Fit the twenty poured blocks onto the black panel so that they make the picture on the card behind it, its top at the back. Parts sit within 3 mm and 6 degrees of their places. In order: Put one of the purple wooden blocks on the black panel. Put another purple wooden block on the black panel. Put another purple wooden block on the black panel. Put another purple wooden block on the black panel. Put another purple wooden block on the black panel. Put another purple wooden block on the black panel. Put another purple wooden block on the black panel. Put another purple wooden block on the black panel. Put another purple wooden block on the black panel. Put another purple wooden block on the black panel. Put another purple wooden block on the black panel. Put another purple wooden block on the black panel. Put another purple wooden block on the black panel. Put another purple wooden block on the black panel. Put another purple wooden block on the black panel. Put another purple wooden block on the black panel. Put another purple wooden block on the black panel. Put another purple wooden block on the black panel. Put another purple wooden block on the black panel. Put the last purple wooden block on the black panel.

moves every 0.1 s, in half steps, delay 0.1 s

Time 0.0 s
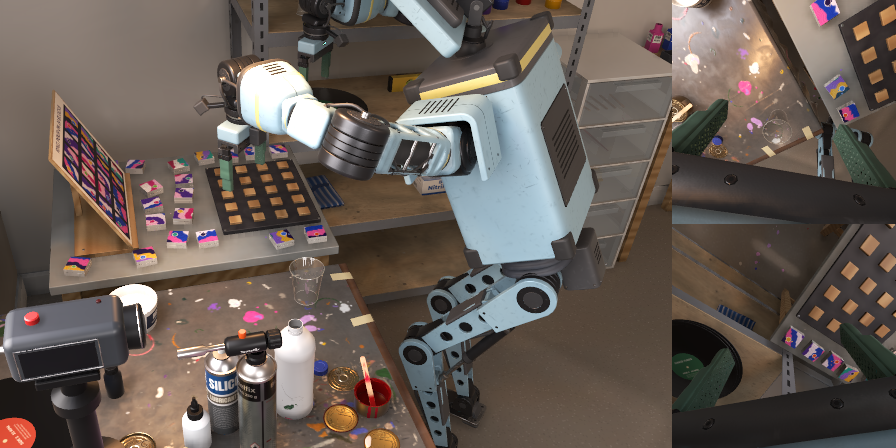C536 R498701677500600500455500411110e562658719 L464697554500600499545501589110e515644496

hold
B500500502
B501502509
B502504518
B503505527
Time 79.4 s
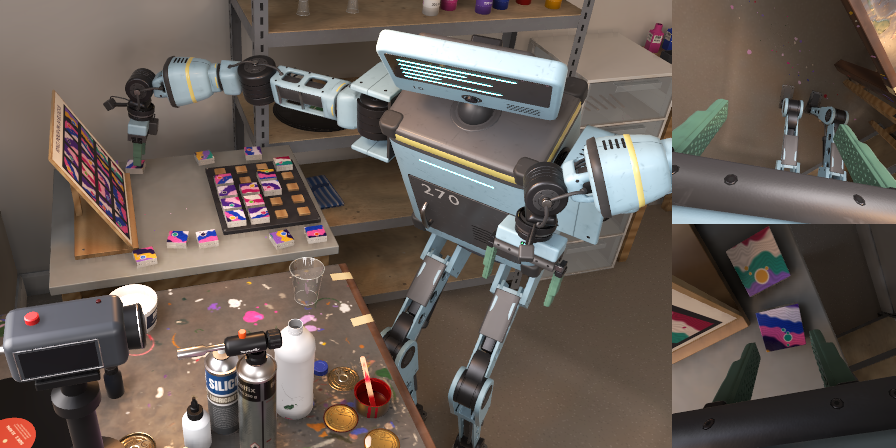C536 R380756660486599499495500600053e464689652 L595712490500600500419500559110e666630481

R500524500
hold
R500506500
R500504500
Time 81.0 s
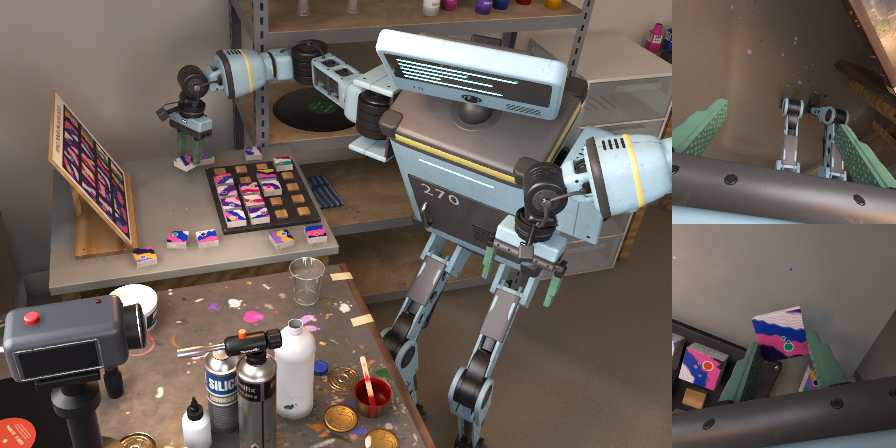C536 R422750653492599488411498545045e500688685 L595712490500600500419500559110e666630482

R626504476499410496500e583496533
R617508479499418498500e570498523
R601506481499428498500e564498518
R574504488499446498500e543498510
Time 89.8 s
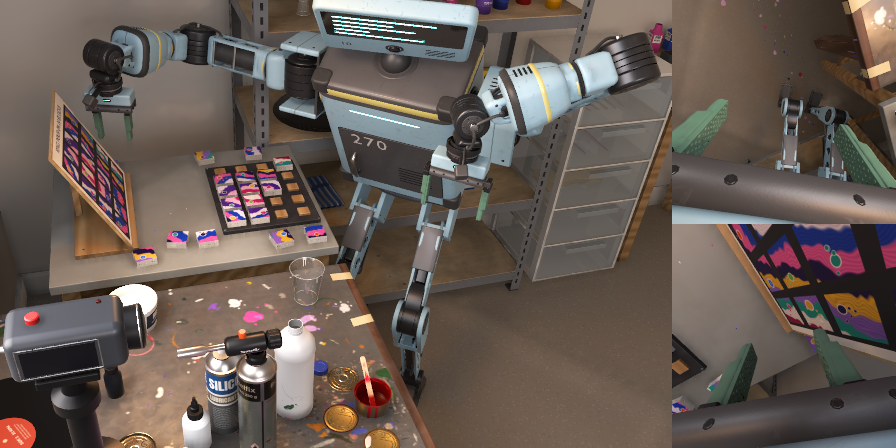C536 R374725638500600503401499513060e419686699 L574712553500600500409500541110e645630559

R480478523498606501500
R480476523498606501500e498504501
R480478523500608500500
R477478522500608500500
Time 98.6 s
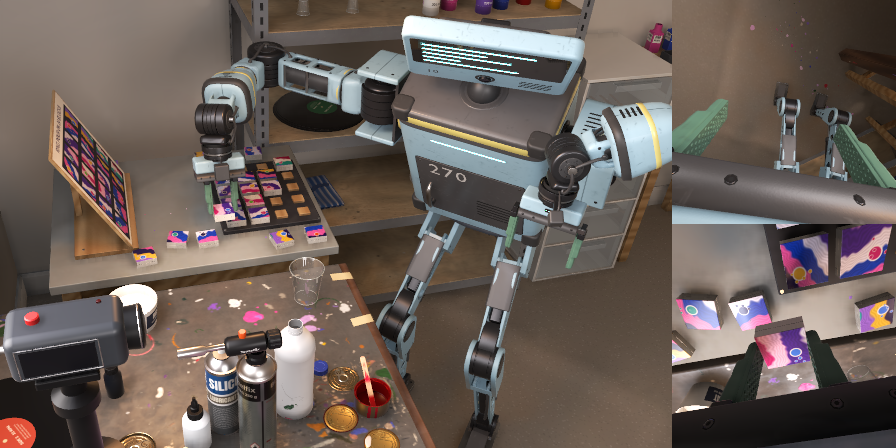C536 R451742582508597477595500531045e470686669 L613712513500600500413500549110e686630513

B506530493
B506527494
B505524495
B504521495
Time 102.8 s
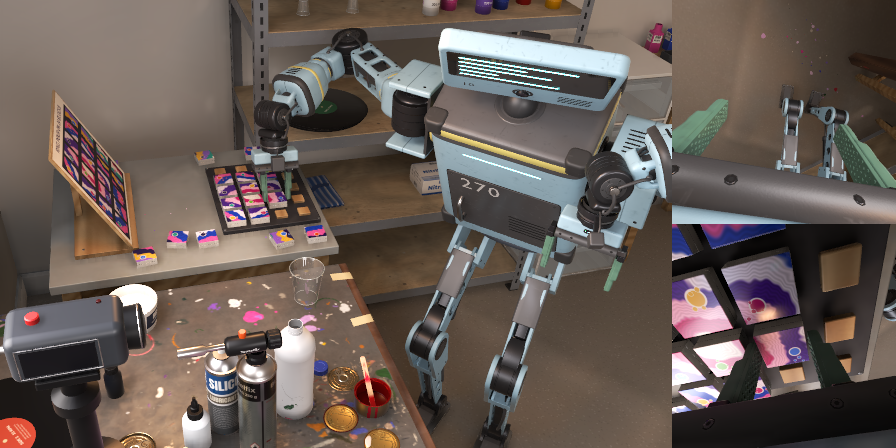C536 R477757622507597477596500528048e522682692 L625712501500600500414500552110e697630499

R500474500e507502504
R501470498500498500500e505502503
R502474487502482501500e485500492
R504484472505460503512e463500480
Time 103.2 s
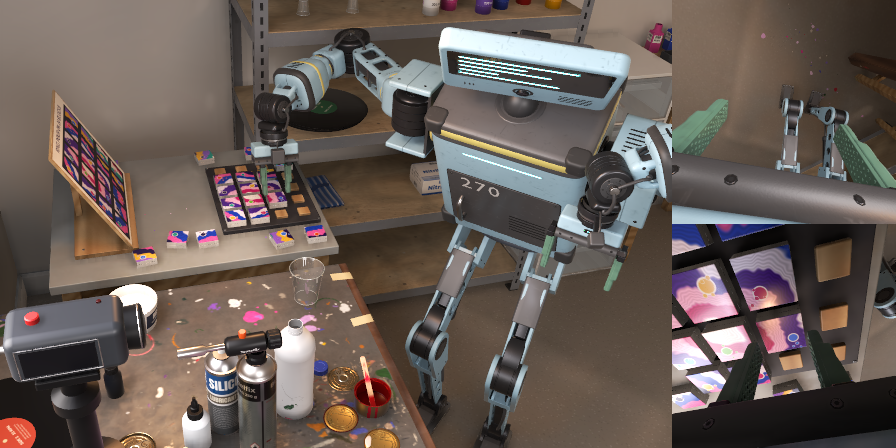C536 R477751621507597477595500530048e523682692 L625712501500600500414500552110e697630499

R506492446509430503500e430502463
R509494426511406507500e411504448
R510498417510394512500e405506435
R510502417510394512500e409508430
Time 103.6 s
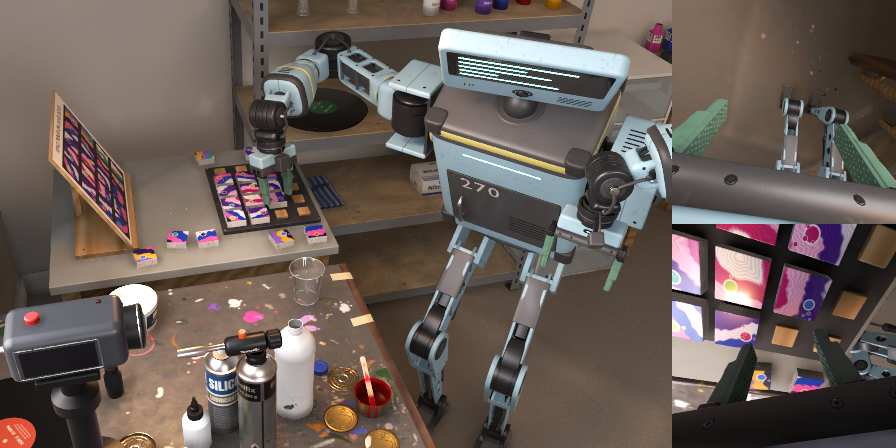C536 R479749607512599491556501583060e505683681 L625712501500600500414500552110e697630499

R510508417507392515500e419510427
R511512421502394514500
R509510428500406513500
R508510439499420511500
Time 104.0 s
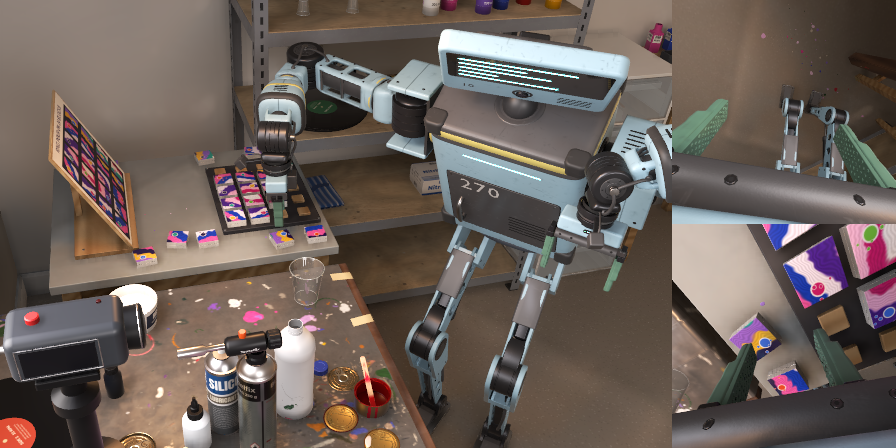C536 R481751592505600500490500599060e492685669 L625712501500600500414500552110e697630499

R506510458499444509500
R504506478497468505500
R501502491
hold
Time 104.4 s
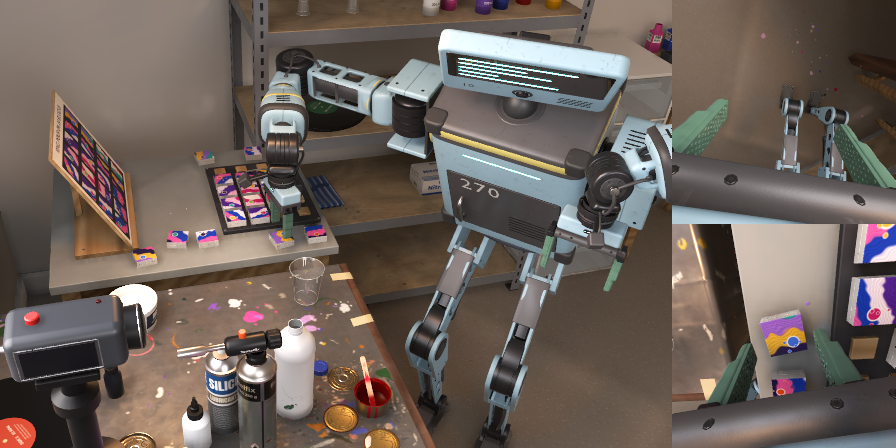C536 R482753584500600500455500589060e486686661 L625712501500600500414500552110e697630499

R500500500500500500500
hold
R500502500
R501516502
R503530503
R503536503
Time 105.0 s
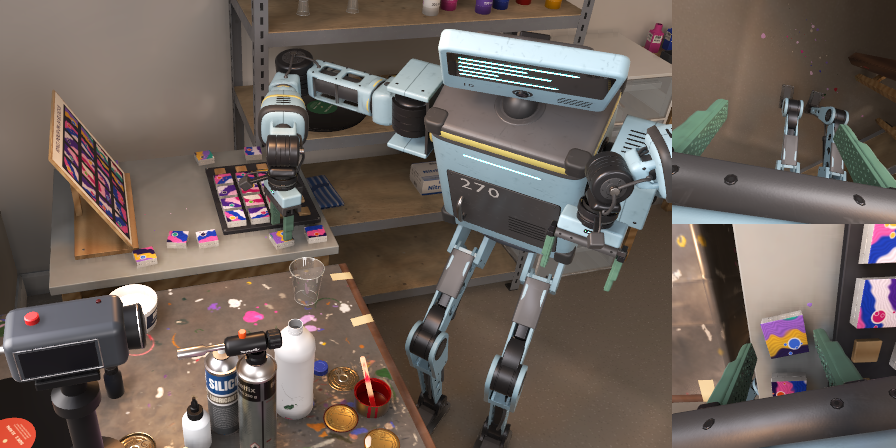C536 R483755584500600500454500589060e486686661 L625712501500600500414500552110e697630499

R502534501500500500473
R500520500
hold
hold
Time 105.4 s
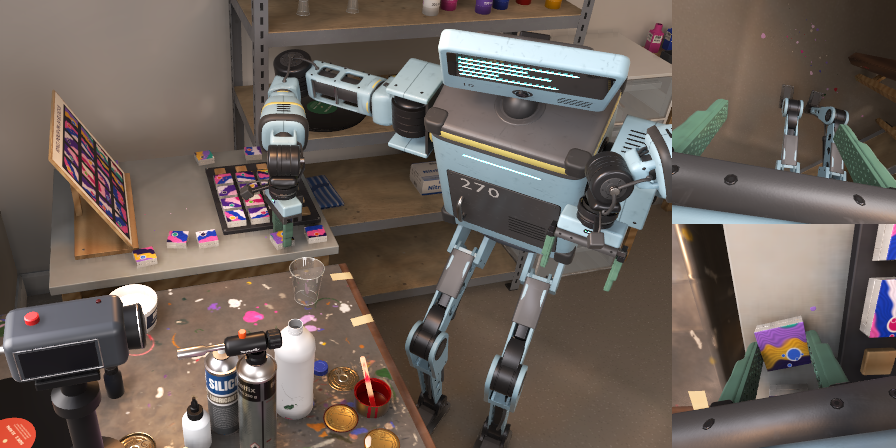C536 R483760584500600500454500589045e485687660 L625712501500600500414500552110e697630499

R500498500
R500478500
R497454503500502500500
R489454518500512500500
R478470538500528500500
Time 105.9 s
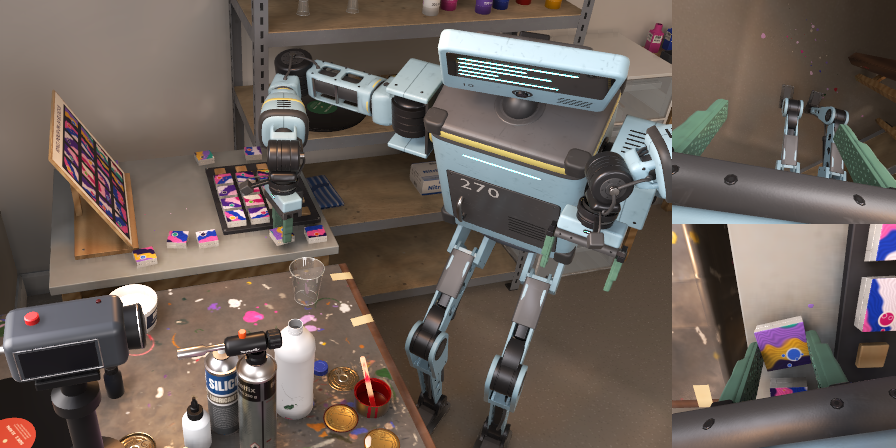C536 R482754585500600500456500590045e487685662 L625712501500600500414500552110e697630499

R456484568500548500500e543492558
R440490592500564500500e557494570
R436492604500572500500e559494563
R434492606500574500500e556492554
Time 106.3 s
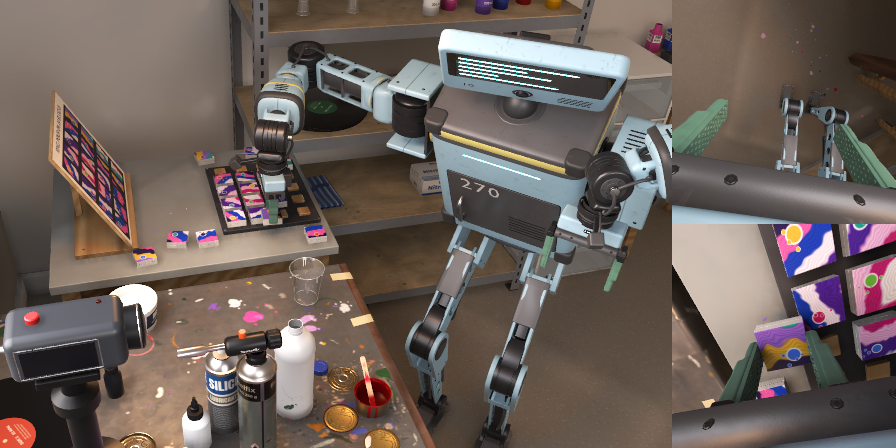C536 R472751601500600500493500600045e498684675 L625712501500600500414500552110e697630499

R434494606500574500500e551492545
R434496606500574500500e542494533
R434500604500572500500e530496522
R434502604501572502500e521498514
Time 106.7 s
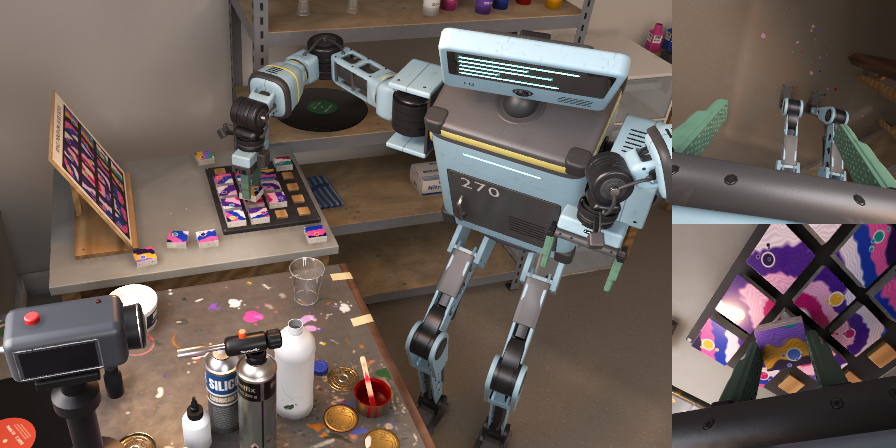C536 R458750623501600499547500588045e507682683 L625712501500600500414500552110e697630498

R434502606502574501500e519500513
R436502604501572502500e508504506
R441504594500564500500
R450506576500554500500
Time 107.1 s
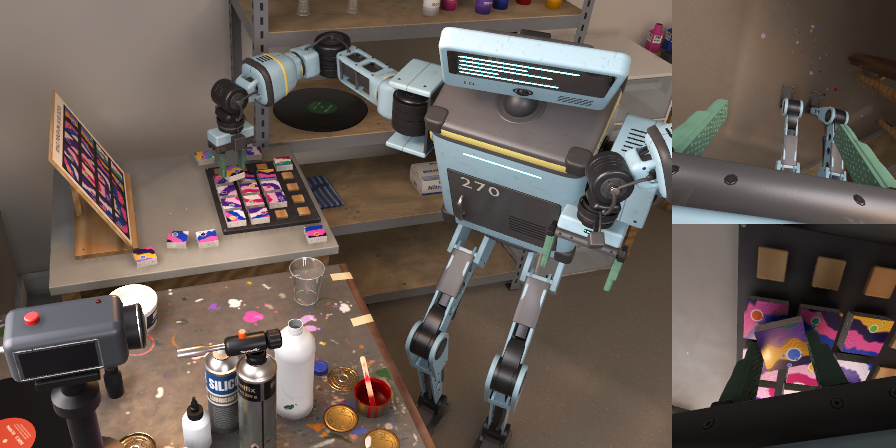C536 R445750643500600500583500556045e509683685 L625712501500600500414500552110e697630499

R468504552502538501500
R482504529502522501500
R493502511
hold
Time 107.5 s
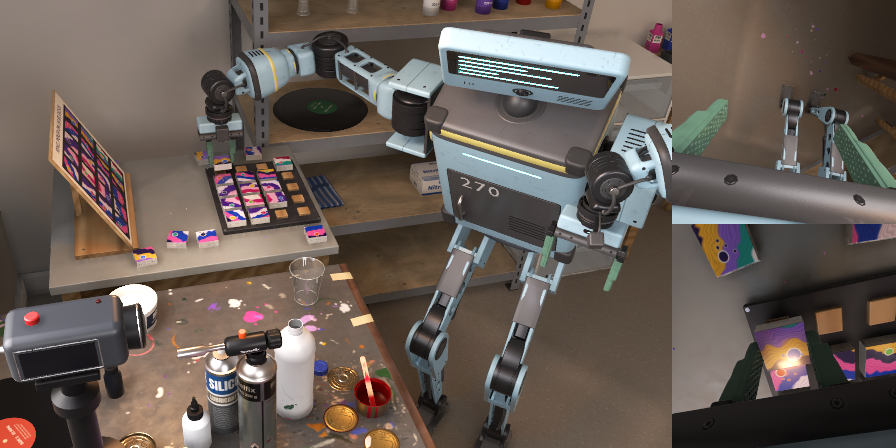C536 R437751655500600500596500529045e508682684 L625712501500600500414500552110e697630498

R500500500
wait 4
R498500501
hold
hold
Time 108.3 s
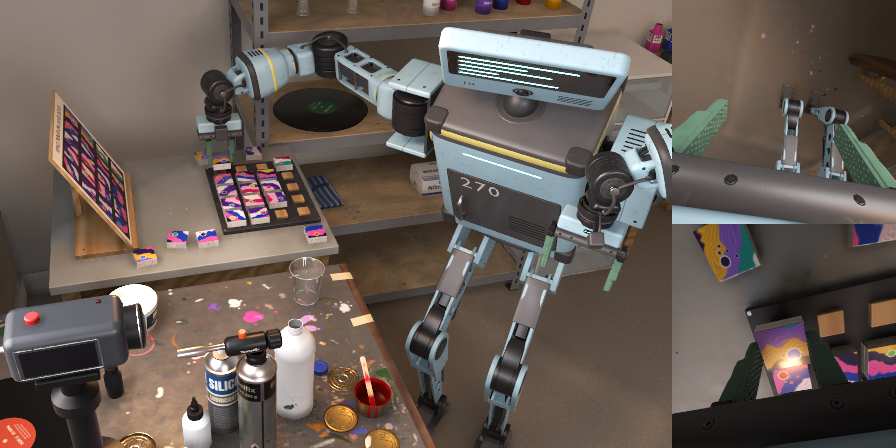C536 R437751656500600500596500529045e508682683 L625712501500600500414500552110e697630498

hold
R499512498500502500500
R497522497
R497522497
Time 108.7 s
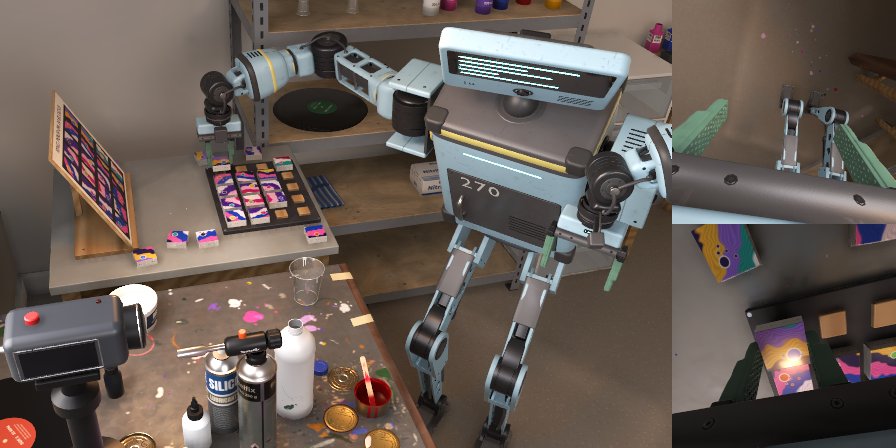C536 R436754655500600500596500528045e507683683 L625712501500600500414500552110e697630498

R498518499e498512499
R501516502e500510500
R501516502
R500514500
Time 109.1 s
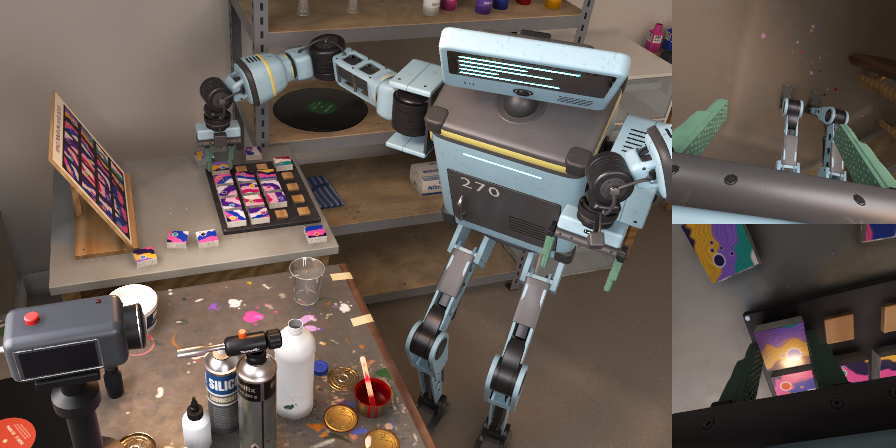C536 R436758655500600500596500528045e506684683 L625712501500600500414500552110e697630499

hold
hold
R500500500
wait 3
R500500500500500500515
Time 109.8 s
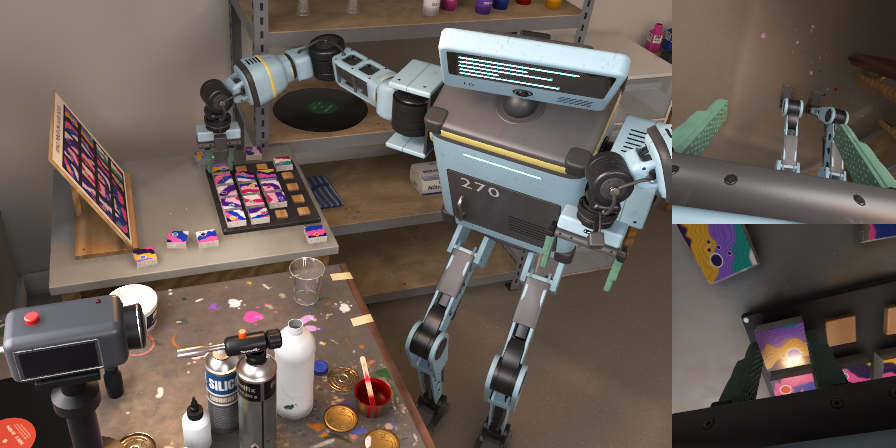C536 R436758655500600500596500528045e506684683 L625712501500600500414500552110e697630499

hold
hold
hold
R500494500
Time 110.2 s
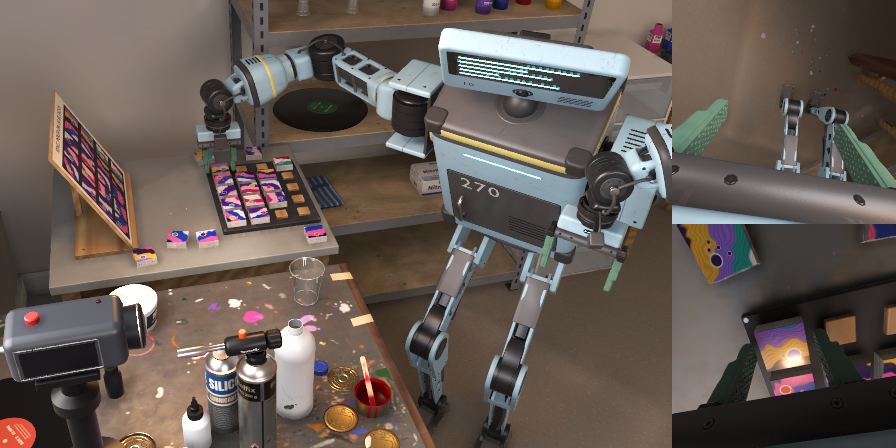C536 R436758655500600500596500528060e506684683 L625712501500600500414500552110e697630499

R498480501
R495472506
R489478518500496500500
R476486539500492500500
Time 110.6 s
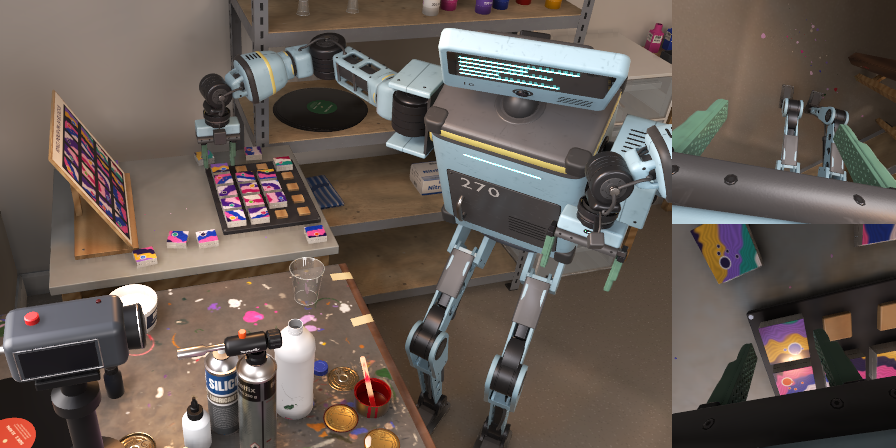C536 R435753656500600500596500528060e507683683 L625712501500600500414500552110e697630499

R462492560500488500500e486508490
R453496573500486500500e476514482
R455502570500486500500
R465506557500490500500
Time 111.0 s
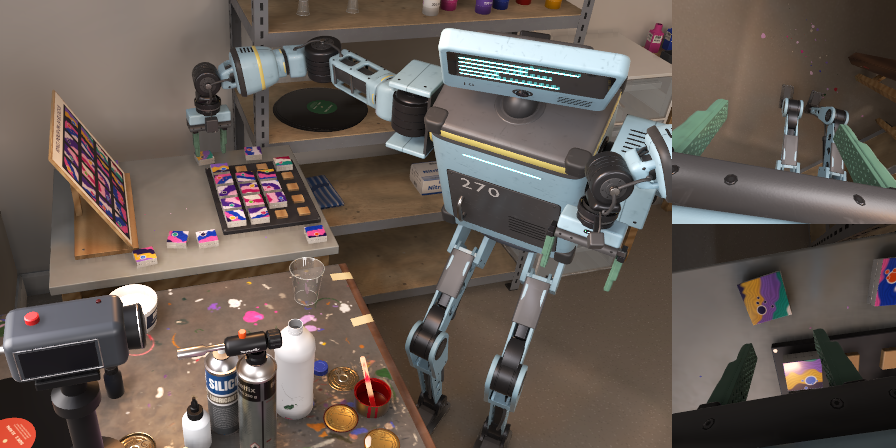C536 R427752669500600500593500537060e504684681 L625712501500600500414500552110e697630499

R476506539500492500500
R487504521
hold
hold
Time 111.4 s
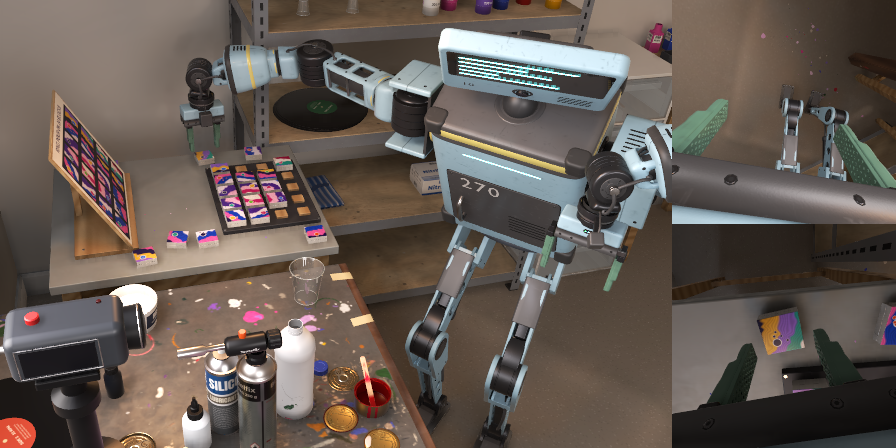C536 R422753676500600500591500541060e499686676 L625712501500600500414500552110e697630499

R500500500
hold
R498506501
R496522499
R495534497
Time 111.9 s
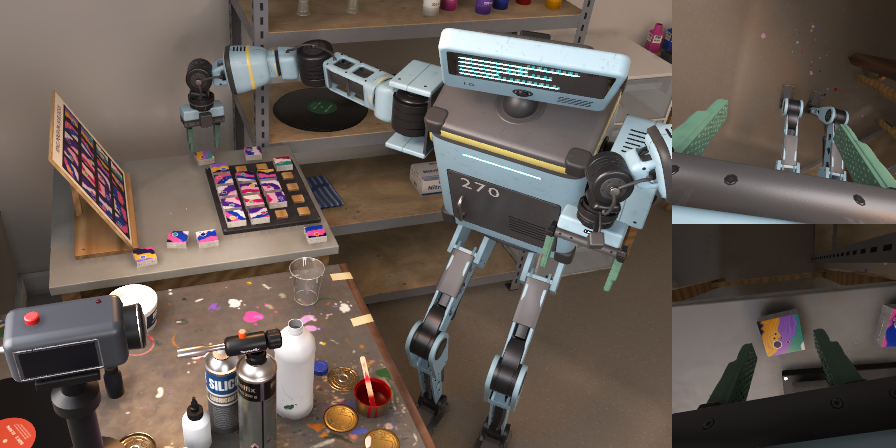C536 R422755676500600500591500541060e498686676 L625712501500600500414500552110e697630499

R498536499
R498530501500500500473
hold
R500504500
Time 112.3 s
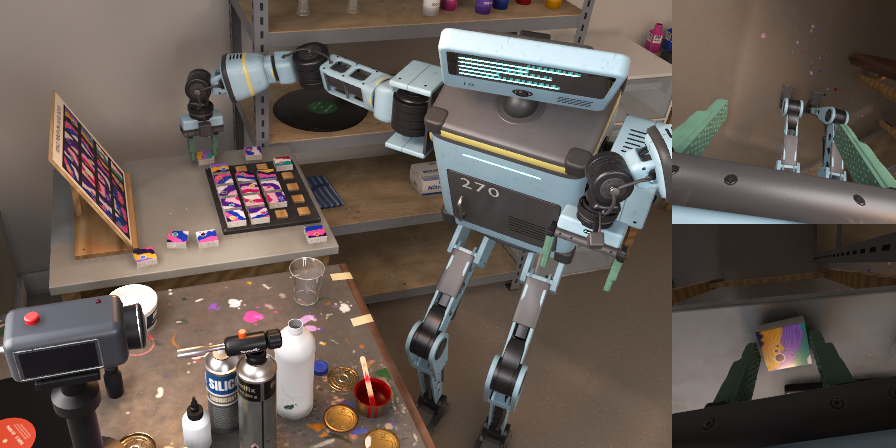C536 R422761676500600500591500541046e497687674 L625712501500600500414500552110e697630499

hold
R500490500
R500468500
R506454498500494500500e512492513
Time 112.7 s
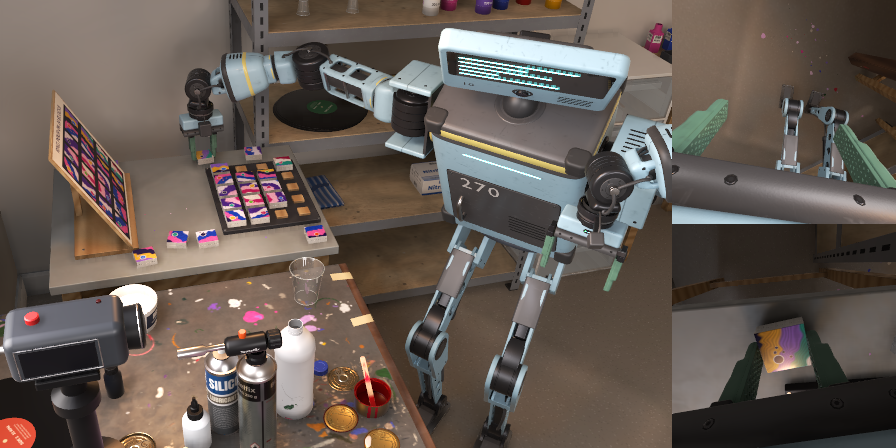C536 R421758676500600500591500541045e497686675 L625712501500600500414500552110e697630499

R515458493500482500500e519496519
R526474484500462500500e527494525
R542486474500436500500e540492534
R555494466500418500500e545492536
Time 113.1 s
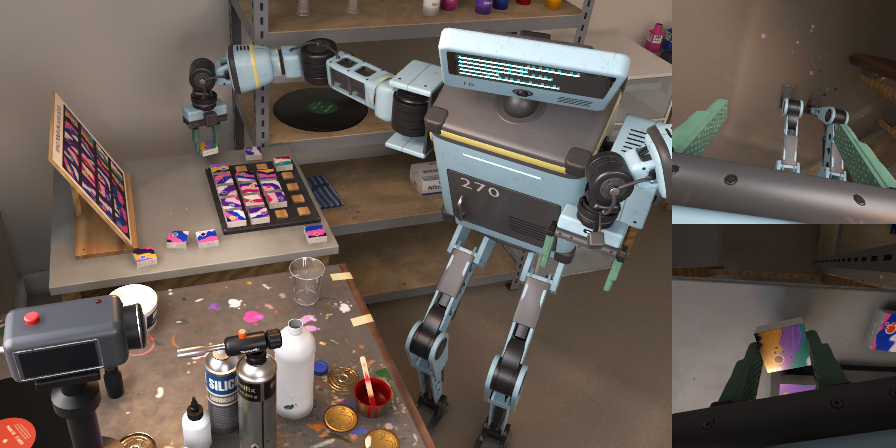C536 R426752674500600500581500559045e501685678 L625712501500600500414500552110e697630499

R558494465500412500500e549494535
R560496463499412498500e542494529
R560498463499412498500e544492526
R556502466499416498500e538496522
